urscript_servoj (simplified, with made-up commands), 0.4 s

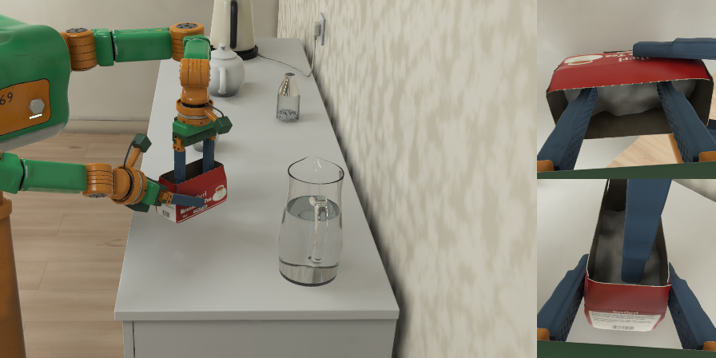R joints 74 5 -102 75 -47 18 -60, 358 204 99, 0 89 -45, 100 0 -1, 65. L joints 96 58 -94 105 94 -90 -133, 362 227 116, 0 -1 -100, 1 -100 1, 61. Torso joints 832. Camera 1327 -704 797, -57 69 -44, 75 66 4
right: servoj([1.2991, 0.0821, -1.7875, 1.3014, -0.8254, 0.3223, -1.0510])
right: rq_move(47)
left: servoj([1.6794, 1.0168, -1.6423, 1.8244, 1.6332, -1.5734, -2.3257])
left: rq_move(60)
set_torso([0.832])

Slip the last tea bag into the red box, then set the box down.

right: servoj([1.2982, 0.0842, -1.7862, 1.3040, -0.8255, 0.3214, -1.0521])
right: rq_move(54)
left: servoj([1.7841, 0.9955, -1.5703, 1.7842, 1.7254, -1.7174, -2.3305])
